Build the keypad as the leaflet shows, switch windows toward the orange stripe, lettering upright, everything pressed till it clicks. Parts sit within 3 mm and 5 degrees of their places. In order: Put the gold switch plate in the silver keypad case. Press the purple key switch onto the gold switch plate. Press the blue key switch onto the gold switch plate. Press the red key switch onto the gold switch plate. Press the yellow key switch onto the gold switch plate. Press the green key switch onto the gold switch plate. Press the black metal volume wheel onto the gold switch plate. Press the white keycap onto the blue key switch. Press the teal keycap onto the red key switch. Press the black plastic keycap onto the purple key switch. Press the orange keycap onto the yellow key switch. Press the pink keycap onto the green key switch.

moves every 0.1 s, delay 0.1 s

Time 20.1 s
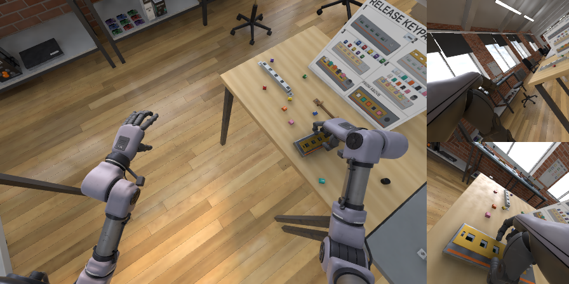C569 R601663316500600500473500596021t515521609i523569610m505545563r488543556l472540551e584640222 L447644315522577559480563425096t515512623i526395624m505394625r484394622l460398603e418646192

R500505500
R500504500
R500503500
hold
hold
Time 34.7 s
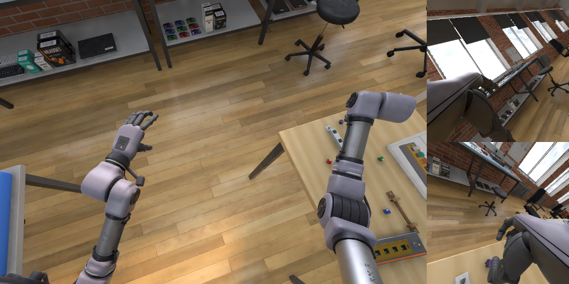C569 R630655339501600500545500589020t515522608i523570610m505543574r489540566l473538559e583626248 L447644315522577559480563425096t515512623i526395624m505394625r484394622l460398603e418646192

R510505492501496506500
R505508497503498511500
R503513499504500514500
R503516499504500514500
R503516500504500515500
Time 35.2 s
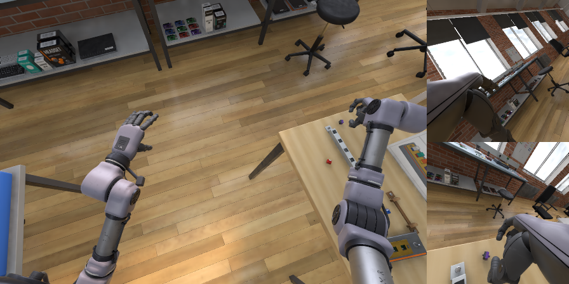C569 R633660337483598504541503591020t515522608i523570610m505543574r489540566l473538559e590624244 L447644315522577559480563425096t515512623i526395624m505394625r484394622l460398603e418646192

R503512500504500514500
R502506500
R500503499501500503500
hold
hold
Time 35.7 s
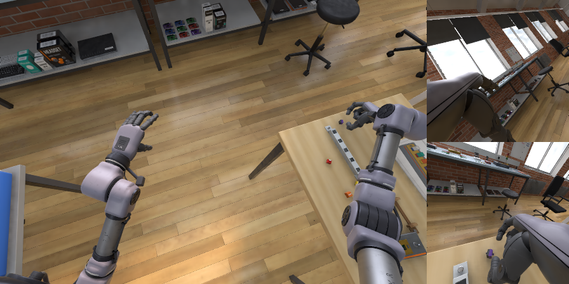C569 R633664337470595508540505591020t515522608i523570610m505543574r489540566l473538559e593622244 L447644315522577559480563425096t515512623i526395624m505394625r484394622l460398603e418646192

hold
hold
R499504501t500504500i499496500
R498509501t500505500i499495500
R497511501i499495500
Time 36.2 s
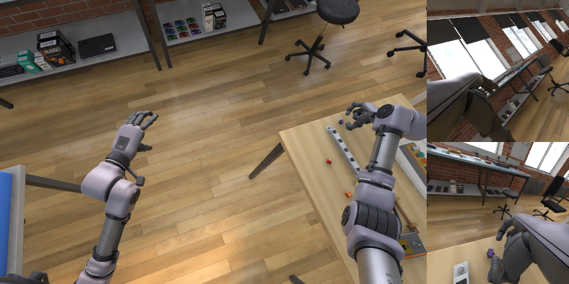C569 R633665338470595508540505591015t515525608i523567610m505543574r489540566l473538559e593622244 L447644315522577559480563425096t515512623i526395624m505394625r484394622l460398603e418646192

R496511500i499495500
R497509501i499495500
R498506501t500501500i499495500
R499503501t500502500i499495500
Rt500504500i499495500
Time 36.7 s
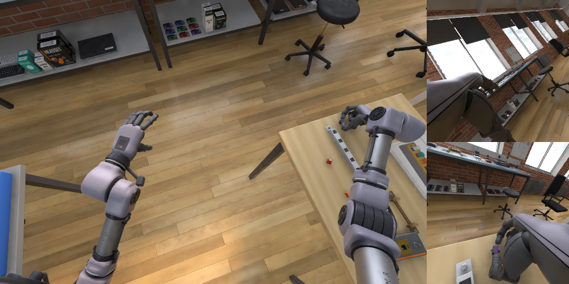C569 R631669338470595508540505591008t515528608i522560610m505543574r489540566l473538559e592623244 L447644315522577559480563425096t515512623i526395624m505394625r484394622l460398603e418646192

Rt500504500i499495500
Rt500504500i499494500
Rt500500499i500498499
Rt501503498i500497497m500500499r500500499l500500499
Rt501506497i499495495m500500497r500500497l500500497
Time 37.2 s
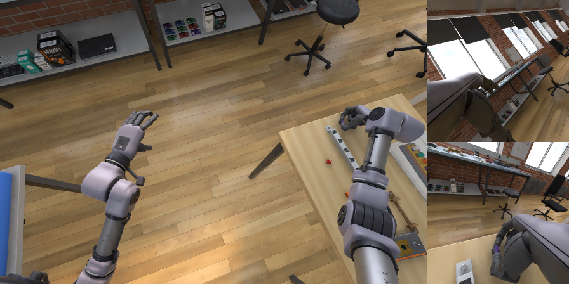C569 R631669338470595508540505591004t515530608i522556610m505543574r489540566l473538559e591623244 L447644315522577559480563425096t515512623i526395624m505394625r484394622l460398603e418646192

Rt501508497i499494496
Rt501508497i499492496m500500497r500500497
Rm500500497r500500497l500500498
Rm500500497l500500498
Rm500500497r500500497l500500498
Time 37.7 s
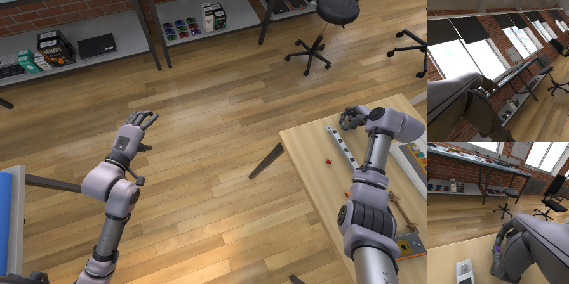C569 R631669338470595508540505591003t515531608i522555610m505543569r489540561l473538555e591623244 L447644315522577559480563425096t515512623i526395624m505394625r484394622l460398603e418646192

Rt502508497m500500497r500500497l500501498
hold
Rm500500497r500501497l500501498
R499500500
hold
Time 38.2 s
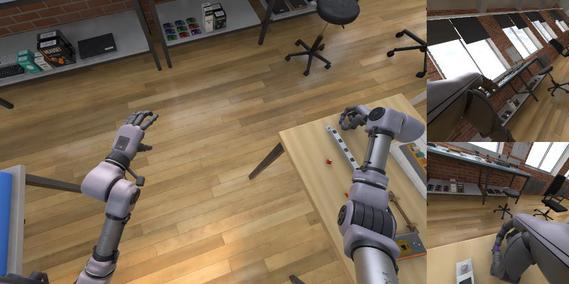C569 R631669338470595508540505591004t515531608i522555610m505543565r488541557l473539552e591623244 L447644315522577559480563425096t515512623i526395624m505394625r484394622l460398603e418646192

Rm500501498r500501499l500501499
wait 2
R500499500m500501500r500501499
R500497500
R500493499
R501489499
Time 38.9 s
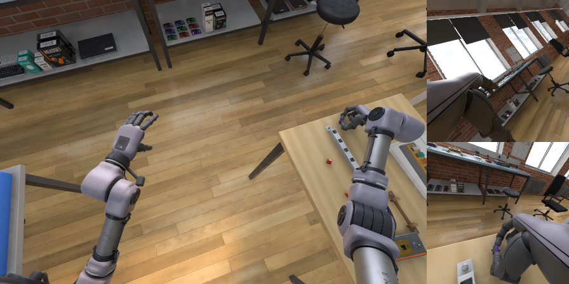C569 R631669338470595508540505591004t515531608i522555610m505545563r488543555l472540551e592623244 L447644315522577559480563425096t515512623i526395624m505394625r484394622l460398603e418646192

R501483498499500496500
R502479497497500491500
R502478495497500488500
R504481493497500488500
R506489490496500489500
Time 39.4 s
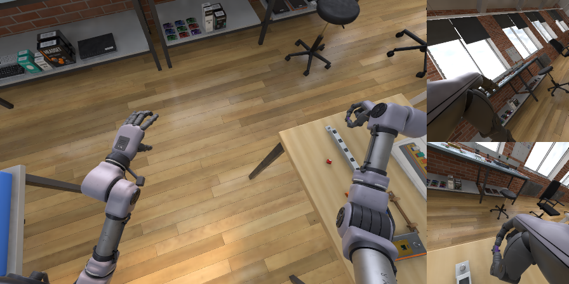C569 R632659336482598505541502591004t515531608i522555610m505545563r488543555l472540551e591625242 L447644315522577559480563425096t515512623i526395624m505394625r484394622l460398603e418646192

R508495489496500489500
R508500488497500488500
R508501487497500488500
R509501486497500488500
R510500486497500489500
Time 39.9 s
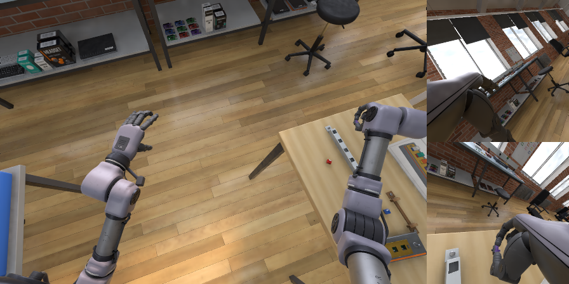C569 R637658330503600499541499591004t515531608i522555610m505545563r488543555l472540551e589629238 L447644315522577559480563425096t515512623i526395624m505394625r484394622l460398603e418646192

R510500486497500489500
R510501486497500488500
R509506487497500488500
R508510488496500488500
R506515490496500489500
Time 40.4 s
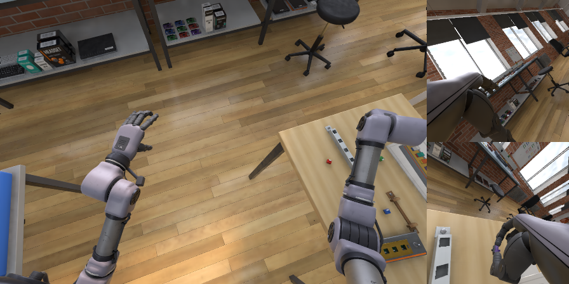C569 R643659323523597494541495591004t515531608i522555610m505545563r488543555l472540551e587634233 L447644315522577559480563425096t515512623i526395624m505394625r484394622l460398603e418646192

R505518491497500489500
R504518493497500488500
R502515495497500489500
R501511498498500493500
R500508500
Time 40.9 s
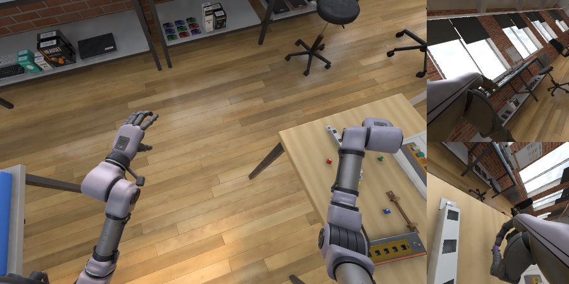C569 R646667319541590489540493591004t515531608i522555610m505545563r488543555l472540551e582638230 L447644315522577559480563425096t515512623i526395624m505394625r484394622l460398603e418646192

R500504500
R500503500
hold
hold
hold
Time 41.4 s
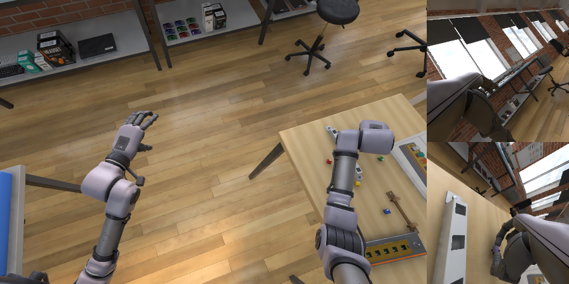C569 R646668319542590489540493591004t515531608i522555610m505545563r488543555l472540551e582638230 L447644315522577559480563425096t515512623i526395624m505394625r484394622l460398603e418646192

Rt501504499i500496498
Rt501500500i500499500
Rt500499500i500501500
hold
Rt500499500i500501500
Rt500499500i500502500
Rt500495500i501506500m500500501r500500501
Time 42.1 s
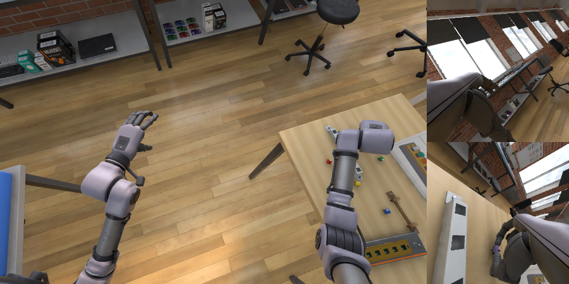C569 R646668319542590489540493591007t515529608i522557610m505545563r488543555l472540551e582638230 L447644315522577559480563425096t515512623i526395624m505394625r484394622l460398603e418646192

Rt500492501i501511499m500499505r500498505l500499504
Rt500491500i501512499m500498507r500498507l501498505
Rt500492501i501510500m500498508r500498508l501498506
Rt501497499m500500506l500499504
Rt501500500r500500504l500500503
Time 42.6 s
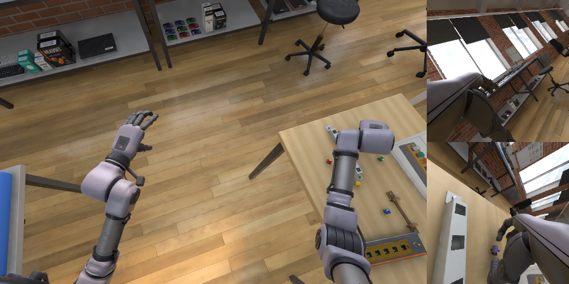C569 R646668319542590489540493591023t515519609i523571609m505543571r489540563l473538557e582638230 L447644315522577559480563425096t515512623i526395624m505394625r484394622l460398603e418646192

Rt500502499m500501502r500500502
Rm500500501l500500501
R500499500t500501500
R500498500
R500495500
R500492500
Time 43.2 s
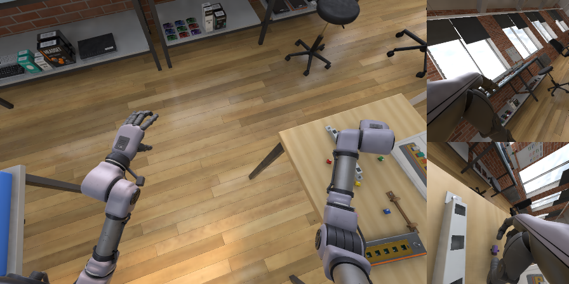C569 R646668319542590489540493591023t515520608i523572610m505544574r489540566l473538559e582638230 L447644315522577559480563425096t515512623i526395624m505394625r484394622l460398603e418646192

R500488500
R500485500
R501482500501500504500
R503478500503500511500
R504479499505500517500
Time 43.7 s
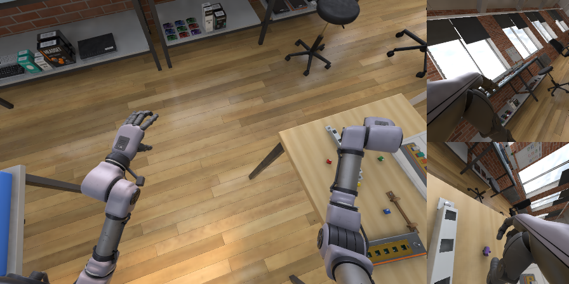C569 R646661319539592490540493591023t516520608i523572610m505544574r489540566l473538559e586636231 L447644315522577559480563425096t515512623i526395624m505394625r484394622l460398603e418646192

R505485499505500520500
R504495499505500520500
R504502499505500520500
R504507498505500520500
R505508498505500521500
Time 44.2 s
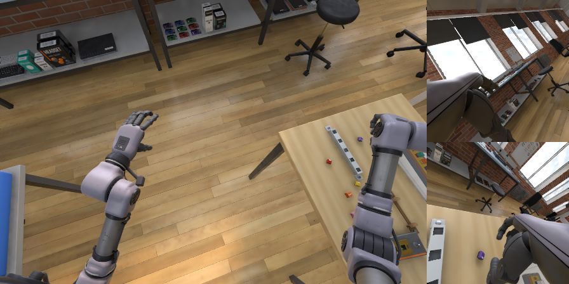C569 R647657319506600498541499591023t516520608i523572610m505544574r489540566l473538559e598629228 L447644315522577559480563425096t515512623i526395624m505394625r484394622l460398603e418646192

R505508499506500520500
R505509499506500520500
R504509499505500519500
R504509499505500519500
R504509499505500520500
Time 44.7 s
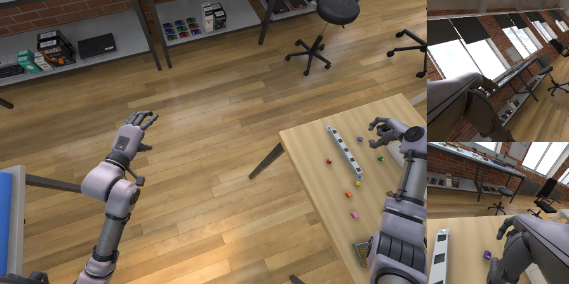C569 R647661318471596507540506591023t516520608i523572610m505544574r489540566l473538559e607622226 L447644315522577559480563425096t515512623i526395624m505394625r484394622l460398603e418646192

R504510499505501520500
R504507499504501515500
R501504500503500508500
R500501500
R500500500500500500500
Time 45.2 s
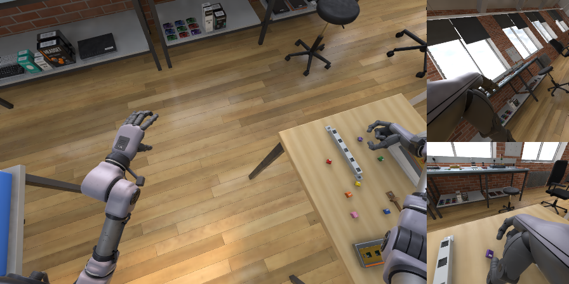C569 R648664318449585513539509592023t516520608i523572610m505544574r489540566l473538559e610617229 L447644315522577559480563425096t515512623i526395624m505394625r484394622l460398603e418646192

hold
R500498500
R499495500500499500500
R499496500500498500500
R499501500
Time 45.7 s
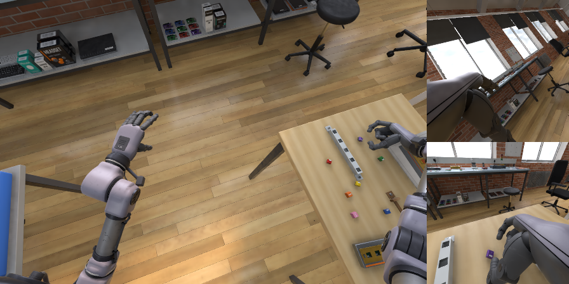C569 R648663318449585513538509592023t516520608i523572610m505544574r489540566l473538559e610617229 L447644315522577559480563425096t515512623i526395624m505394625r484394622l460398603e418646192

R499505500500499500500
hold
hold
hold
R498504501t500502500i500498500
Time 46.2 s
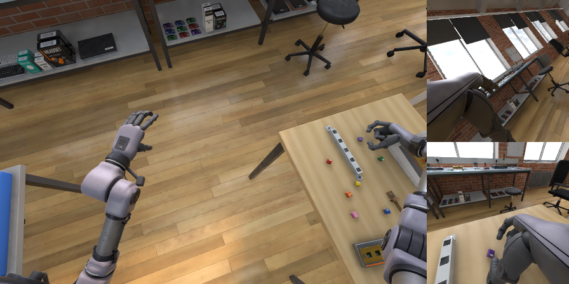C569 R648664318448585512537509593023t516520608i523572610m505544574r489540566l473538559e610617230 L447644315522577559480563425096t515512623i526395624m505394625r484394622l460398603e418646192

R495509501500501500500t500505500i500495500
R494511501
R494510501i500495500
R496507501i500495500
R498504501t500501500i500495500
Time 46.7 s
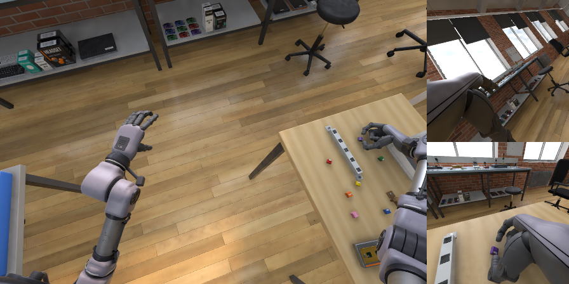C569 R645669319448585513537509592014t516525608i523566610m505544574r489540566l473538559e608619229 L447644315522577559480563425096t515512623i526395624m505394625r484394622l460398603e418646192

R499502500t500502500i500495500
Rt500503500i500495500
Rt500504500i500495500
Rt500504500i500495500
Rt500504500i500495500
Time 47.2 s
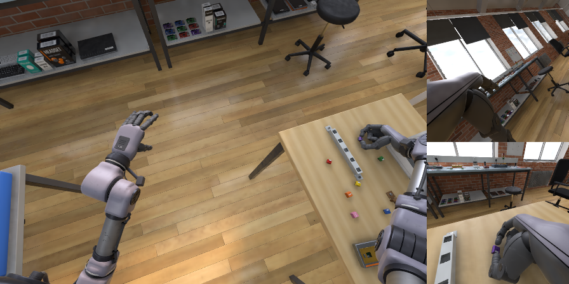C569 R645669319449585513538509592006t516529609i522558610m505544574r489540566l473538559e608619229 L447644315522577559480563425096t515512623i526395624m505394625r484394622l460398603e418646192

Rt500504500i500495500
Rt500504500i500495500
Rt500501499i500498499
Rt501504497i500496496m500500498r500500498l500500499
Rt501508496i500493494m500500497r500500497l500500497
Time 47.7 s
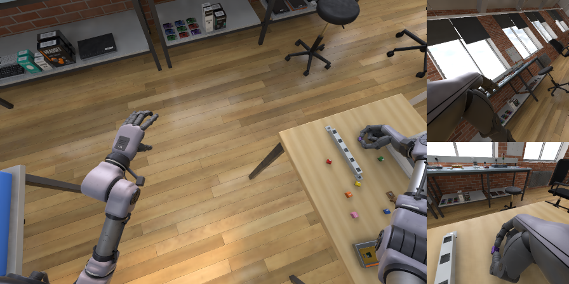C569 R645669319449585513538509592003t516531609i522555610m505544574r489540566l473538559e608619229 L447644315522577559480563425096t515512623i526395624m505394625r484394622l460398603e418646192

Rm500500497
Rt501510496i499491495m500500497r500500497
R500499500m500500497r500500497l500500498
R500497500m500500497l500500498
R500494500499500496500m500500497r500500497l500500498
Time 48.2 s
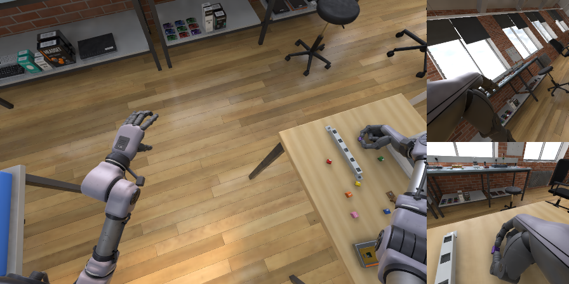C569 R645669319449585513537509592003t515531608i522555610m505544568r489540561l473538555e608619229 L447644315522577559480563425096t515512623i526395624m505394625r484394622l460398603e418646192

R499490501497500490500m500500497l500501498
R497488501496500485500
R496486501496500482500m500500497r500501498l500501498
R496486501496500481500
R497485501495500480500
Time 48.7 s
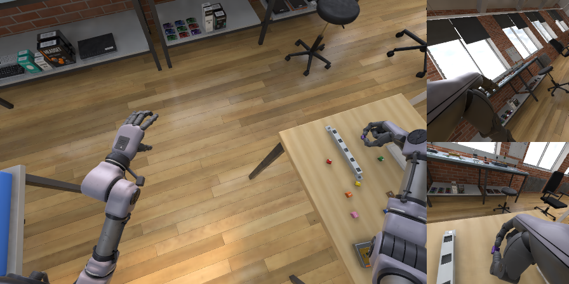C569 R645663319472596507540505592003t515531608i522555610m505544564r488541557l473539552e605625225 L447644315522577559480563425096t515512623i526395624m505394625r484394622l460398603e418646192

R497487501495500480500m500501498r500501499l500501498
R496488502495500480500
R494489497496497484500
R491488488498492492500r500501499
R488491478499487498500
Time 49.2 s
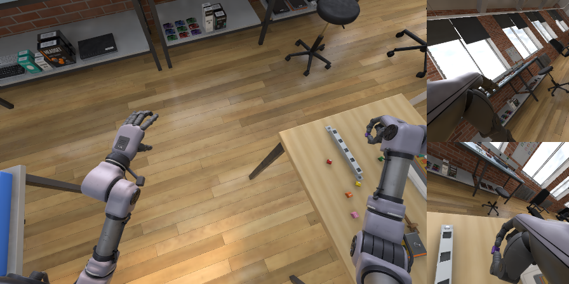C569 R643657317500600500536499593004t515531608i522555610m505545562r488542556l472540551e600630224 L447643315522577559480563425096t515512623i526395624m505394625r484394622l460398603e418646192

R483495469499484500500
R481499468500483501500
R482500473500484501500
R488500482500489501500
R494500492500495502500
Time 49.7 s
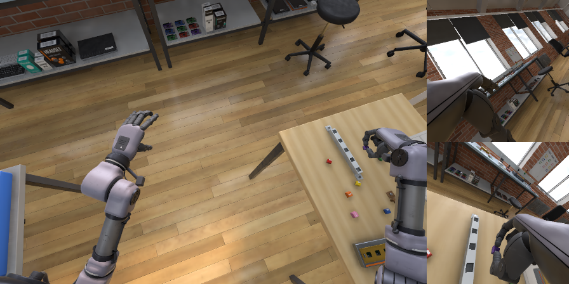C569 R635655304501600500512500599004t515531608i522555610m505545562r488543556l472540551e608628205 L447644315522577559480563425096t515512623i526395624m505394625r484394622l460398603e418646192

R498500498500498502500
R500500500
hold
B497499500
B490497500
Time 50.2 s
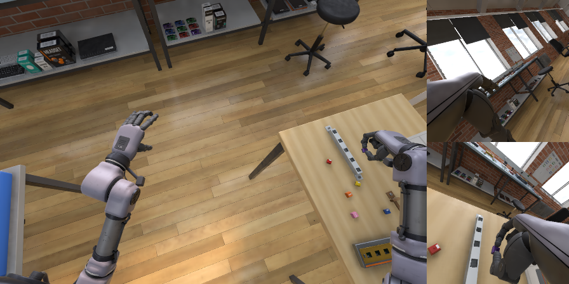C569 R634655303500600500510500599004t515531608i522555610m505545562r488543556l472540551e609627204 L447644315522577559480563425096t515512623i526395624m505394625r484394622l460398603e418646192

B478492500
B466488500
B455483500
B448481500
B441478500
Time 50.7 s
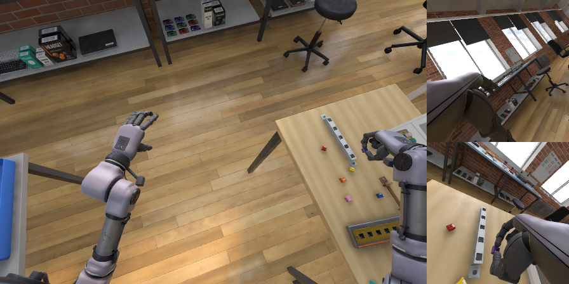C569 R634655303500600500510500599004t515531608i522555610m505545562r488543556l472540551e609627204 L447644315522577559480563425096t515512623i526395624m505394625r484394622l460398603e418646192

B436477499
B435476499
B437477500
B440478500
B445480500
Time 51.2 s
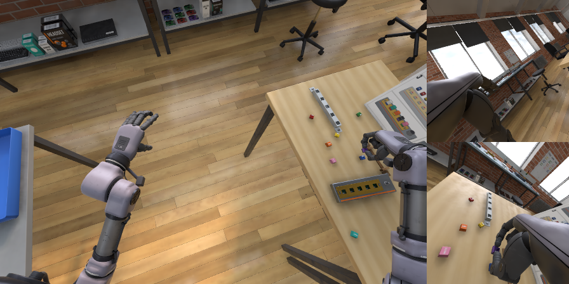C569 R634655303500600500510500599004t515531608i522555610m505545562r488543556l472540551e609627204 L447644315522577559480563425096t515512623i526395624m505394625r484394622l460398603e418646192

B453483500
B463486500
B473490500
B484494500
hold
